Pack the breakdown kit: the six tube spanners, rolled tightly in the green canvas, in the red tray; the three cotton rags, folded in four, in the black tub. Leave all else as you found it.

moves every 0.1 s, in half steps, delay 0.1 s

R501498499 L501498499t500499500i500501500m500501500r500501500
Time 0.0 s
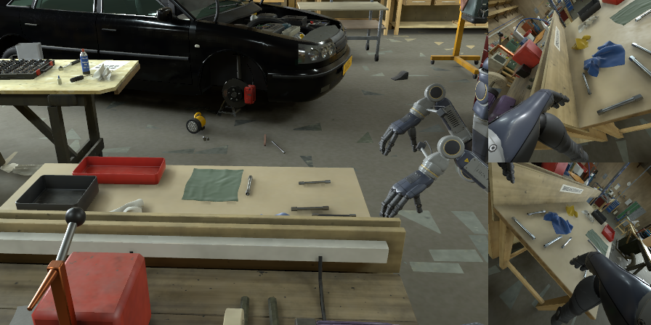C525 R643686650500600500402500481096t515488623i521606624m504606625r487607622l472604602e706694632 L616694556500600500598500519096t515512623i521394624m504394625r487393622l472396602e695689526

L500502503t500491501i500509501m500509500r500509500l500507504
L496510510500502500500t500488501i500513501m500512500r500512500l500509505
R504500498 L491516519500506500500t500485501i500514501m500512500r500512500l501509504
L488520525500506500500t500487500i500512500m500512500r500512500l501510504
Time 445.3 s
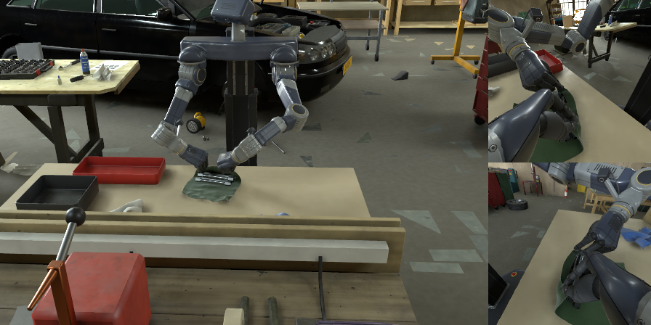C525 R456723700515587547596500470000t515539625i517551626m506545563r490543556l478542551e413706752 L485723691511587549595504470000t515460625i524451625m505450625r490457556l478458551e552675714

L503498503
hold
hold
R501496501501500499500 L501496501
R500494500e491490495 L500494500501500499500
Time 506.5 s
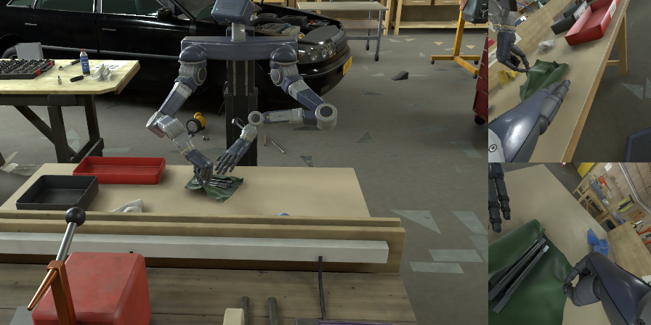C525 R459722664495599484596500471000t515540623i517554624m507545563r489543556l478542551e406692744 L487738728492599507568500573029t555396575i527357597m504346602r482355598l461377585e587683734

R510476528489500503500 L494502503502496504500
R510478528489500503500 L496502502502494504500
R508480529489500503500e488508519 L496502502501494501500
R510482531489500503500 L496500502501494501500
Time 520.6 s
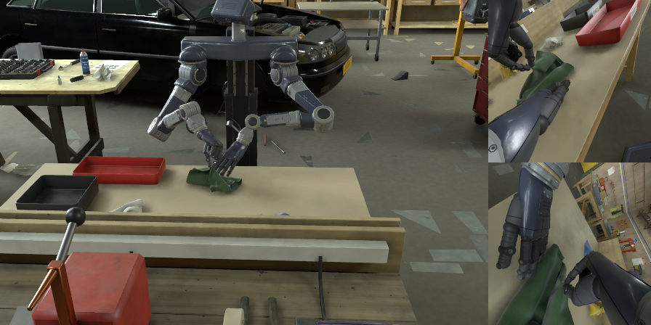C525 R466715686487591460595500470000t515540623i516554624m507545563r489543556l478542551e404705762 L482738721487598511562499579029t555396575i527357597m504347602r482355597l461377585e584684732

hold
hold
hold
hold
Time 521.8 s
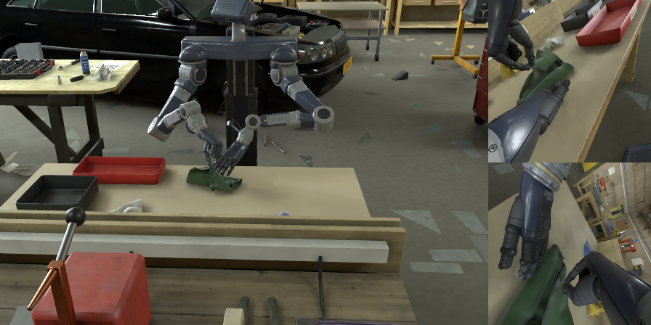C525 R466714687487591460595501470000t515540623i516554624m507545563r489543556l478542551e404705762 L482738720486598511562500579029t555396575i527357597m505347602r482355597l461377585e584684732

R500494506 L500498500
R502494507499500501500 L500498500
R502494507 L500498500m499500499
R502494507e493494499
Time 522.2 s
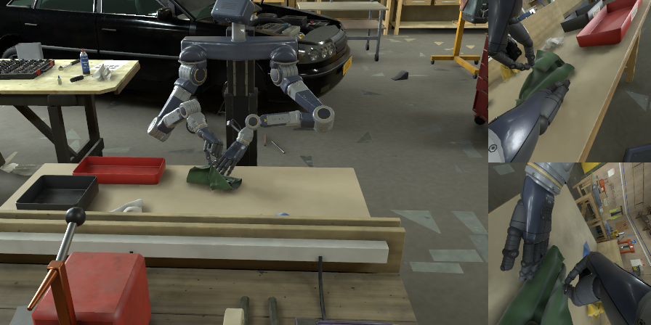C525 R467713688487590459596501471000t515540623i516554624m507545563r489543556l478542551e404705762 L482738720486598511562500579030t555396575i527357597m505346601r482355597l461377585e584684732

R500494506499500499500
R502494504 L500500500m499500500
R503494506 L500498500
R502494507499500501500
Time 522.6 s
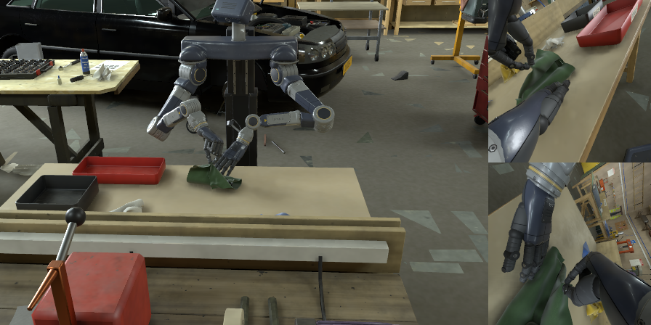C525 R467712689487590458596500471000t515540623i516554624m507545563r489543556l478542551e403704762 L482738720486598511562500579029t555396575i527357597m505347602r482355597l461377585e584684732

Lm499500501
R500496503 L500500500
R500496503 Lm499499500
L500500500500500500500m499499499
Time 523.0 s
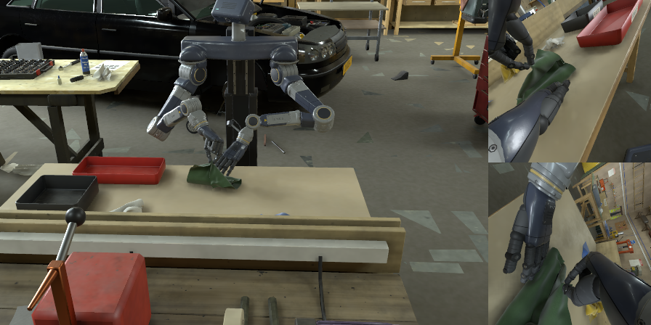C525 R467711689487590458596500471000t515540623i516554624m507545563r489543556l478542551e403704762 L482738720486598511562500579029t555396575i527357597m504347603r482355597l461377585e584684732

Lm499498498
hold
Lm500497496
hold
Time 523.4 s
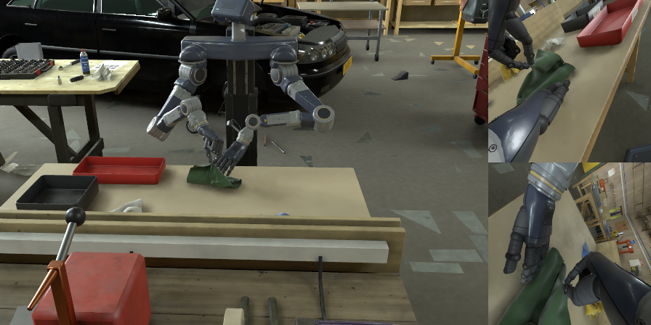C525 R467711689487590458596500471000t515540623i516554624m507545563r489543556l478542551e403704762 L482738719486598511562500578029t555396575i527357597m504347603r482355597l461377585e584684732

hold
hold
Lm500499497
Lm500499496
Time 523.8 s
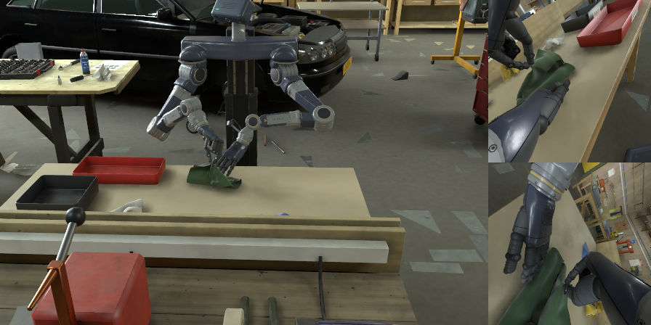C525 R467711689487590458596500471000t515540623i516554624m507545563r489543556l478542551e403704762 L482738719486598511562500579029t555396575i527357597m504347603r483355597l461377585e584684732

Lm500499496
Lm500501500
Lm500499500
Lm500501502
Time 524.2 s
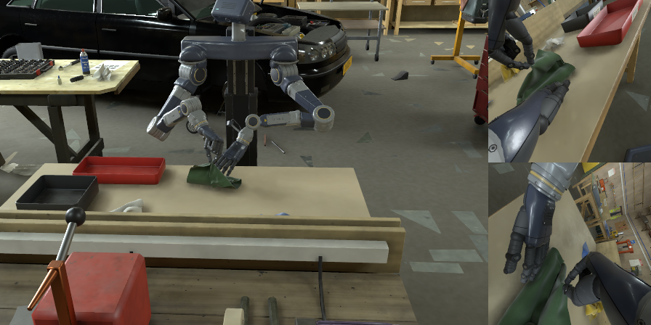C525 R467711689487590458596500471000t515540623i516554624m507545563r489543556l478542551e403704762 L482738719486598511562500579029t555396575i527357597m504347601r483355597l461377585e584684732

hold
Lm500499500
Lm500499499
hold
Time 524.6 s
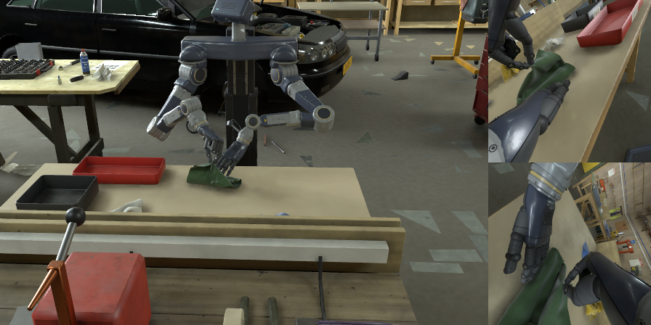C525 R467711689487590458596500471000t515540623i516554624m507545563r489543556l478542551e403704762 L482738719486598511562500579029t555396575i527357597m505346602r483355597l461377585e584684732

Lm499499499
hold
Lm500497496
Lm500500499
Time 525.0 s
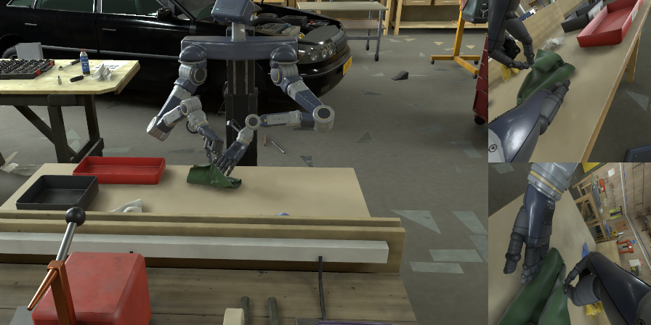C525 R467711689487590458596500471000t515540623i516554624m507545563r489543556l478542551e403704762 L482738719486598511562500579029t555396575i527357597m504347603r483355597l461377585e584684732

Lm500498497
Lm500498498
hold
hold
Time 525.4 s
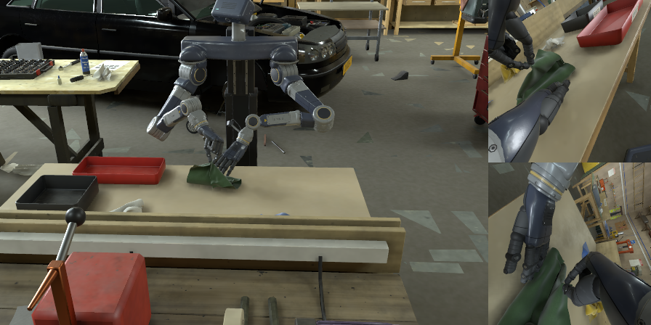C525 R467711689487590458596500471000t515540623i516554624m507545563r489543556l478542551e403704762 L482738719486598511562500579029t555396575i527357597m504347603r483355597l461377585e584684732

Lm500498497
Lm500499498r499499500
hold
Lm500500499
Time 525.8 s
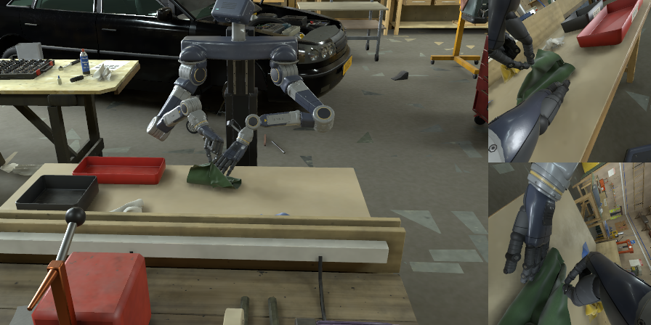C525 R467711689487590458596500471000t515540623i516554624m507545563r489543556l478542551e403704762 L482738720486598511562500579030t555396575i527357597m505346601r482355597l461377585e584684732

hold
Lm500501500
Lm500500501
Lr499499498
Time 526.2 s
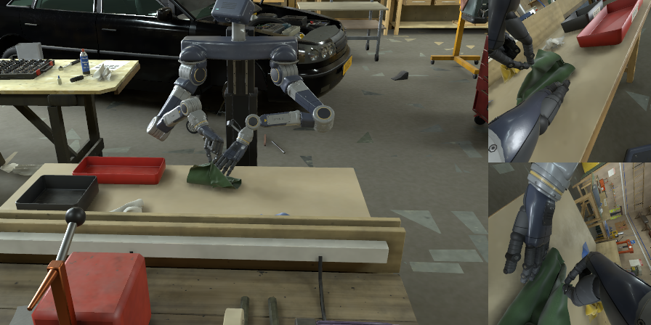C525 R467711689487590458596500471000t515540623i516554624m507545563r489543556l478542551e403704762 L482738719486598511562500579029t555396575i527357597m505347601r482355598l461377585e584684732

hold
hold
hold
Lr500499499
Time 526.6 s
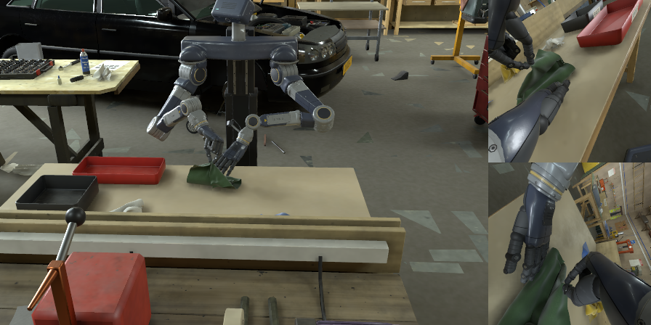C525 R467711689487590458596500471000t515540623i516554624m507545563r489543556l478542551e403704762 L482738719486598511562500579029t555396575i527357597m505346602r482355597l461377585e584684732

hold
hold
hold
hold
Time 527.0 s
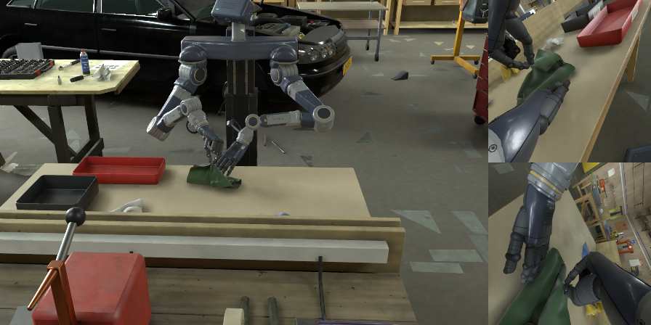C525 R467711689487590458596500471000t515540623i516554624m507545563r489543556l478542551e403704762 L482738719486598511562500579029t555396575i527357597m505346602r482355597l461377585e584684732

hold
hold
hold
Lr500500499
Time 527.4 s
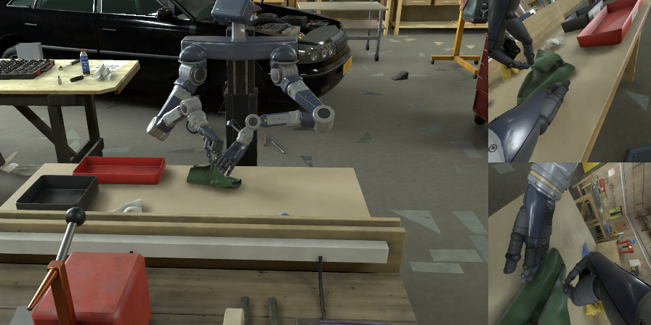C525 R467711689487590458596500471000t515540623i516554624m507545563r489543556l478542551e403704762 L482738719486598511562500579029t555396575i527357597m505346602r482355597l461377585e584684732

hold
Lm500499499
hold
Lm499500499r499500500
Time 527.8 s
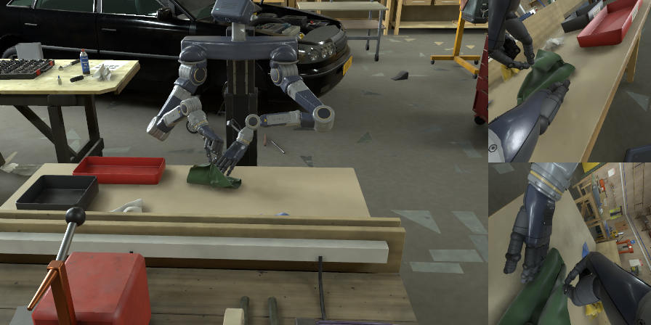C525 R467711689487590458596500471000t515540623i516554624m507545563r489543556l478542551e403704762 L482738719486598511562500579030t555396575i527357597m505346602r482355596l461377585e584684732

Lm499499498r500500501
hold
Lm499500500
R502498504
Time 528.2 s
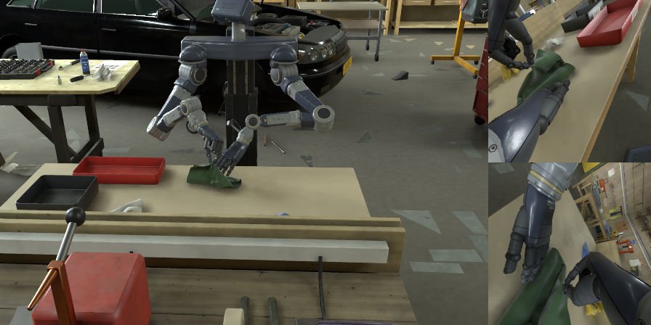C525 R467711689487590458596500471000t515540623i516554624m507545563r489543556l478542551e403704762 L482738719486598511562500578030t555396575i527357597m504346601r483355597l461377585e584684732

hold
R503498506
R502498507
R503498508497500500500
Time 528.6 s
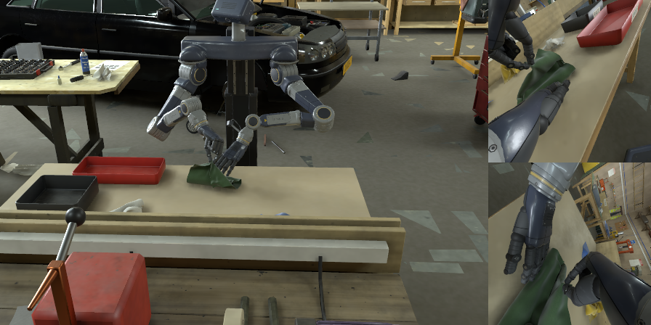C525 R467711690487590458596500471000t515540623i516554624m507545563r489543556l478542551e403704763 L482738720486598510562500578029t555396575i527357597m504346602r483355598l461377585e585684732

R502498507 L500498500
R502498507 Lm500501501
R503498508
R503498508 Lr499499499
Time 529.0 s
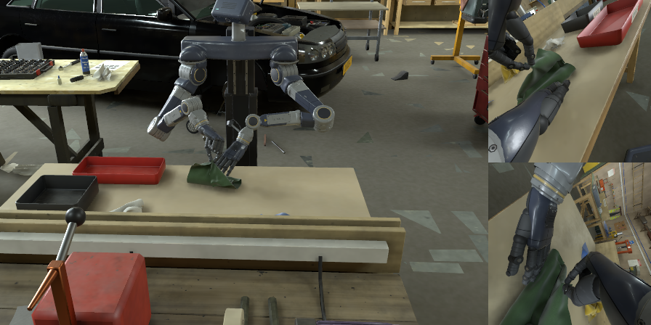C525 R468711691487589457596500471000t515540623i516554624m507545563r489543556l478542551e403705764 L482738719486598510562501578029t555396575i527357597m504347602r483356598l461377585e585684732

R503498508
R502498507499500501500
R502498507
R502500507 Lm499499499
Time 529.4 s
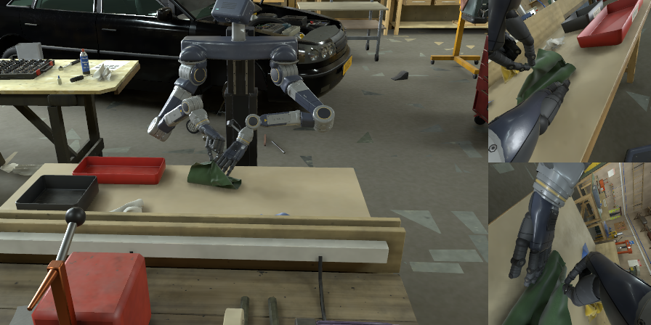C525 R468711692486589456596500471000t515540623i516554624m507545563r489543556l478542551e404706764 L482738719486598510562500579029t555396575i527357597m505348603r482355597l461377585e584684732

R503498508499500499500
R503498508
R502498507
R502498507499500501500 Lm500499499
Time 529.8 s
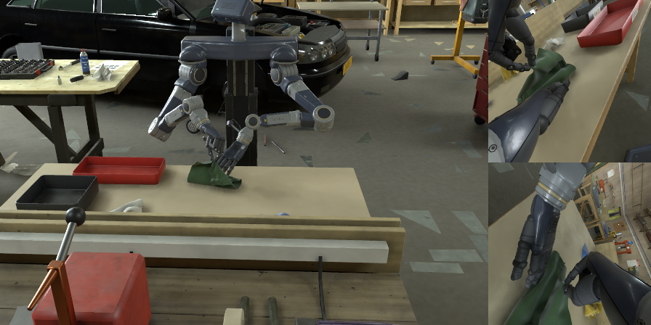C525 R469711693487589456596500471000t515540623i516554624m507545563r489543556l478542551e404706765 L482738719486598511562500578029t555396575i527357597m504347602r482355597l461377585e584684732

R502498507 L500500500
hold
R502498504 L500498500
Lm499499499r501501500
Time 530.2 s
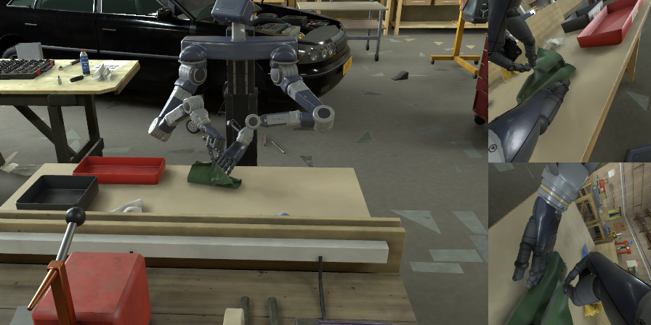C525 R469711694486588455596500471000t515540623i516554624m507545563r489543556l478542551e404707766 L482738719486598511562500578029t555396575i527357597m505347602r482355597l461377585e584684732

R502498504
hold
Lr500499500
hold
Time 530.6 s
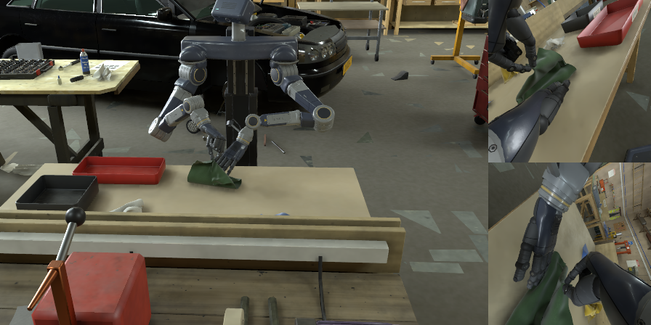C525 R469711694486588455596500471000t515540623i516554624m507545563r489543556l478542551e404707766 L482737719486598511562500578029t555396575i527357597m505347603r483355597l461377585e584684732

Lm498498498
hold
R502498504 Lm498498497r500500499
R503500506497500500500 Lm498500499
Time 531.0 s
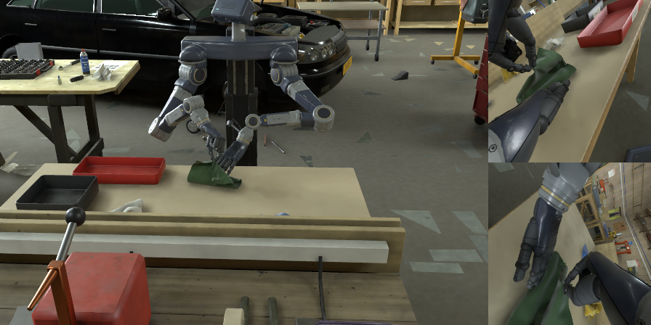C525 R469711694486588455596500471000t515540623i516554624m507545563r489543556l478542551e404707766 L482737719486598510562500578030t555396575i527357597m504346601r483355598l461377585e584684732

R503502508 Lm499499499r499500500
R503504511 L500500503
R503504511497502500500 Lm499500499
R503504511 Lm499499498
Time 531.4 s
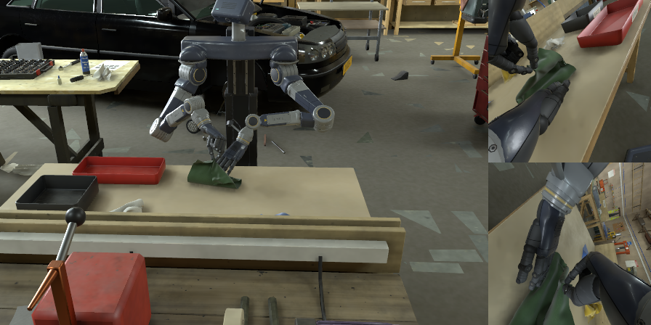C525 R469712696486587454595500470000t515540623i516554624m507545563r489543556l478542551e405709769 L482737719486598510562501578030t555396575i527357597m504346602r482355597l461377585e584684732

R503504511497500500500 Lm500500499
R505504513
R505504513499500501500
R503506511499500501500 Lr500501500
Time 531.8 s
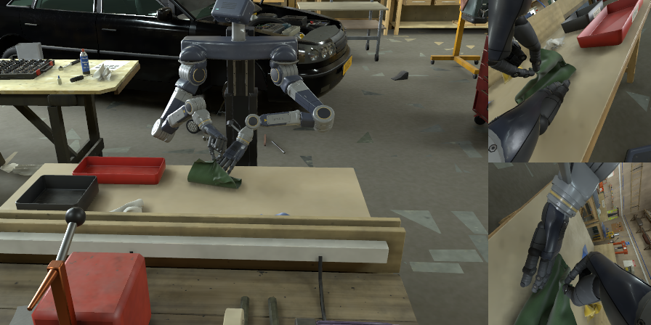C525 R470713698485587452595500470000t515540623i516554624m507545563r489543556l478542551e407710771 L482737719486598510562501579029t555396575i527357597m504346601r482355598l461377585e584684732

R503506511
R502506510499500501500 Lm500500501
R502506510 L500500503501500499500r499501500
R503506511499500499500 Lr499500500
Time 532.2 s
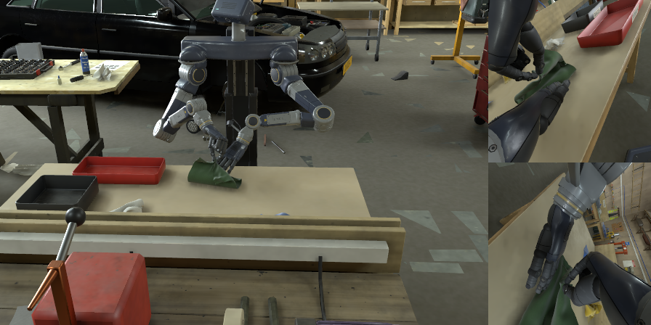C525 R470715699485586451595500470000t515540623i516554624m507545563r489543556l478542551e408712774 L482737719486598510562500579030t555396575i527357597m504346602r483356597l461377585e584684732

R503506511 L500500500r499499499
R503506511499500501500
R503506508 Lr499500501
R503508508
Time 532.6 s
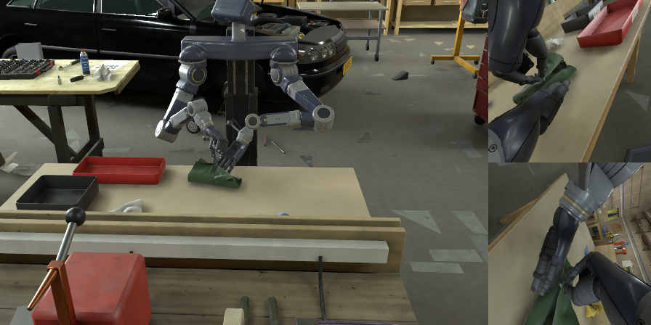C525 R471716701485586451595500470000t515540623i516554624m507545563r489543556l478542551e409714777 L482737719486599510562500578029t555396575i527357597m505346602r483355597l461377585e584684732

R503508508499500499500
R502508510497500500500 Lm499501499
R502508510
R503506508 Lm499500499
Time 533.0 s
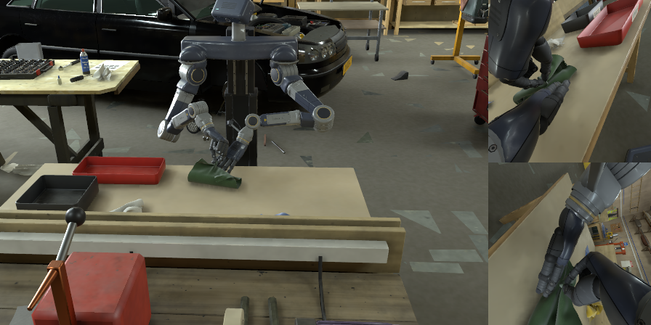C525 R471718702484585449595500470000t515540623i516554624m507545563r489543556l478542551e411715781 L482737719486599510562501578029t555396575i527357597m504347602r483355598l461377585e584684732

R503504506 Lm500501500
R500504506 Lm500501501
Lm499500500r499500499
Lm500500501
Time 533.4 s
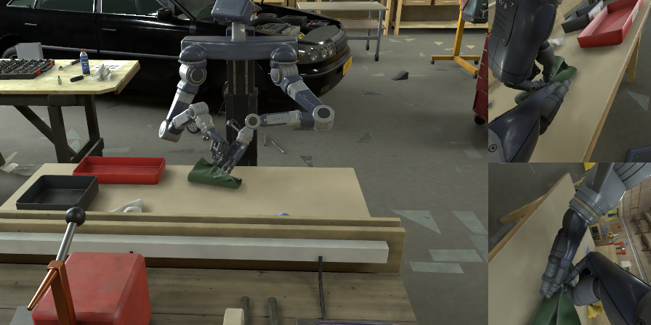C525 R471719703484585449595500470000t515540623i516554624m507545563r489543556l478542551e412716783 L482737719486599510562501579029t555396575i527357597m504347601r483356598l461377585e584684732

Lm500501502r498500499
Lm500501501r498500500
Lm500501502
Lm500501502
Lr498499499
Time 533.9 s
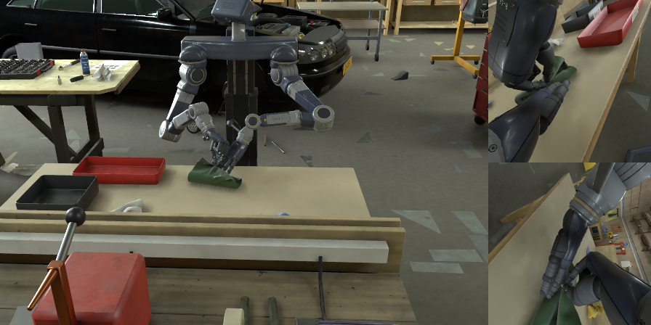C525 R471719703484585449595500470000t515540623i516554624m507545563r489543556l478542551e412716783 L482737719486599510562501578029t555396575i527357597m504347602r482356598l461377585e584684732

Lm500500501
hold
Lm500500499
hold
